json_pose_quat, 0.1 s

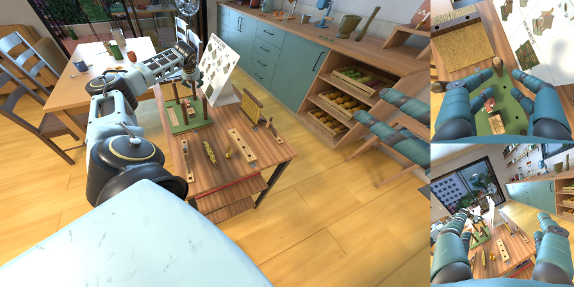R 439 5 386, 58 81 -7, 73 -56 -38, 112, tips 19 -66 131, 19 66 131, -19 66 131, -19 -66 131. L 499 696 149, 37 44 -82, 76 -65 -1, 30, tips 18 23 131, 19 -23 131, -19 -23 131, -19 23 131. Base. Head 49 50. Camera 103 61 540, 42 49 -77, 76 -65 0
{"right": {"position": [0.439, 0.005, 0.386], "rotation": [0.423, -0.704, -0.201, -0.534], "gripper": 0.112, "thumb": [0.019, -0.066, 0.131], "index": [0.019, 0.066, 0.131], "middle": [-0.019, 0.066, 0.131], "ring": [-0.019, -0.066, 0.131]}, "left": {"position": [0.499, 0.696, 0.149], "rotation": [0.130, -0.867, -0.395, -0.273], "gripper": 0.030, "thumb": [0.018, 0.023, 0.131], "index": [0.019, -0.023, 0.131], "middle": [-0.019, -0.023, 0.131], "ring": [-0.019, 0.023, 0.131]}, "base": [0.000, 0.000, 0.000], "head": [0.861, 0.874]}

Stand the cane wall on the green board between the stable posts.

{"left": {"position": [0.512, 0.651, 0.163], "rotation": [0.129, -0.868, -0.396, -0.272], "index": [0.019, -0.023, 0.130], "ring": [-0.019, 0.022, 0.131]}}
